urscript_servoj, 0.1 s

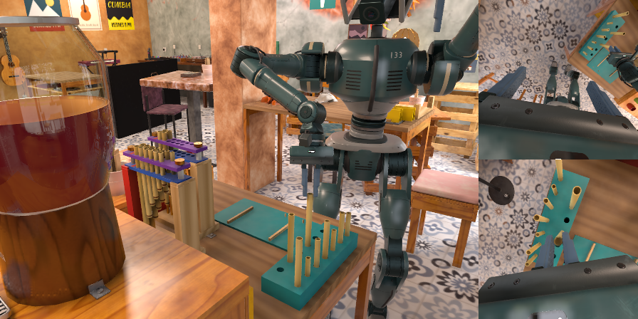R joints 101 34 -119 96 -102 54 59, 547 -152 208, 35 6 -93, 16 -99 0, 16. L joints 142 15 -124 54 -41 108 -149, 492 162 612, 0 0 -100, 0 -100 0, 110. Torso joints 424. Base. Camera 1423 -69 615, -90 -28 -34, -29 96 -2
servoj([1.7630, 0.5974, -2.0797, 1.6841, -1.7842, 0.9413, 1.0288]) # right
rq_move(218) # right
servoj([2.4827, 0.2662, -2.1660, 0.9370, -0.7165, 1.8900, -2.6020]) # left
rq_move(0) # left
set_torso([0.424])
set_base([0.000, 0.000, 0.0000])

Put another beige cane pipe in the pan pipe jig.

rq_move(227) # right
